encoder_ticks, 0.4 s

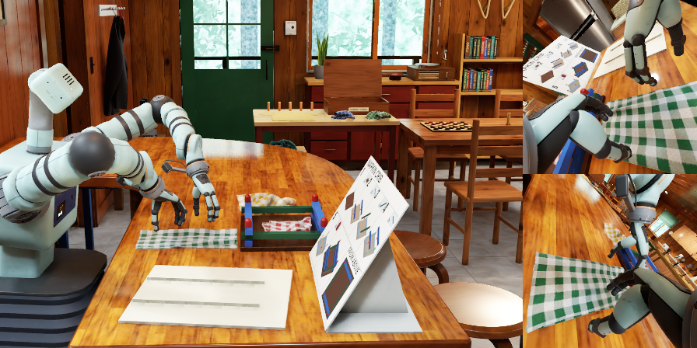R joints 118 63 -97 135 85 -51 80, 399 -33 1068, -3 5 -100, 71 70 1, 54, tips 13 6 104, 17 73 105, 4 73 105. L joints 110 65 -94 118 101 -46 44, 485 66 1062, -4 -4 -100, -66 75 0, 55, tips 13 -6 105, 18 -73 105, 4 -73 105. Torso joints 262. Base. Camera 695 -1695 1626, -3 97 -24, 100 3 0
3395,2769,948,3585,3014,1466,2957,54,13,6,104,17,73,105,4,73,105,3301,2792,974,3385,3200,1522,2552,55,13,-6,105,18,-73,105,4,-73,105,262,0,0,2048

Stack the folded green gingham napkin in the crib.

3400,2743,941,3573,2986,1422,3072,54,13,6,104,17,72,105,4,73,105,3329,2800,946,3442,3085,1497,2775,55,13,-5,105,18,-73,105,4,-73,105,262,0,0,2048
